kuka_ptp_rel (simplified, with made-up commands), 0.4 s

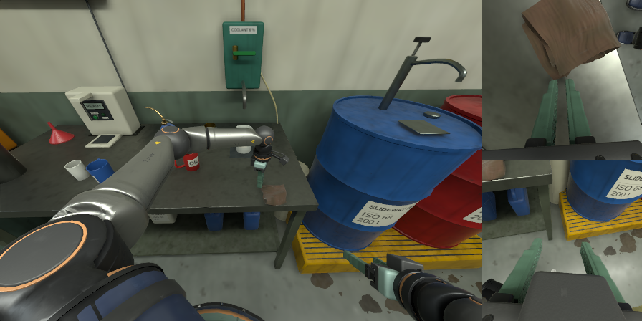R joints 107 44 -117 141 -135 65 -91, 394 -104 974, 57 23 -79, 37 -93 0, 54. L joints 84 38 -94 72 -91 80 -41, 535 250 889, 0 -2 -100, -97 -25 1, 11. Torso joints 365. Camera 110 49 1396, 63 45 -64, 58 -82 0

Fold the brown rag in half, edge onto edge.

L: PTP_REL {A1 -0.50, A2 -0.40, A3 -0.18, A4 -0.88, A5 -0.37, A6 -0.59, A7 -2.54}
